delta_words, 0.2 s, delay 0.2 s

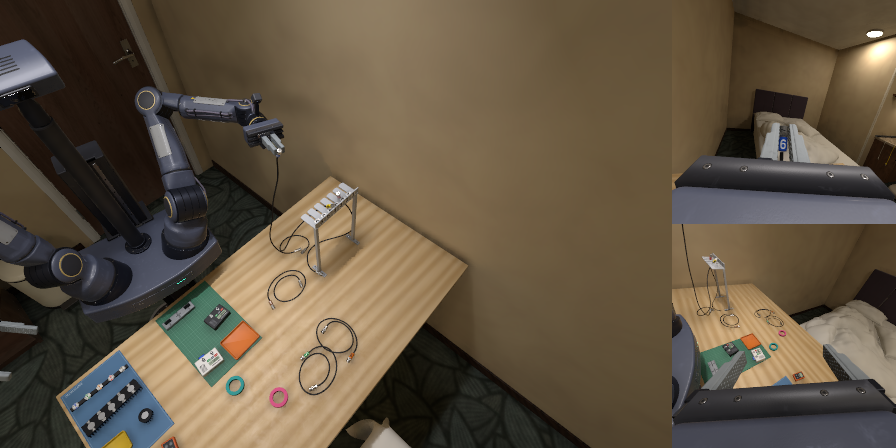R -718 820 256, 90 43 4, 18 -29 -94, 110. L -171 703 788, 53 -8 -85, -85 -10 -52, 12. Base. Camera 1271, -1 80 60, 100 1 0

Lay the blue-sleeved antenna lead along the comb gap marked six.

R right 0 tipaway 0 L right 15 down 105 ccw 2 tipright 3 close 12 B500500500
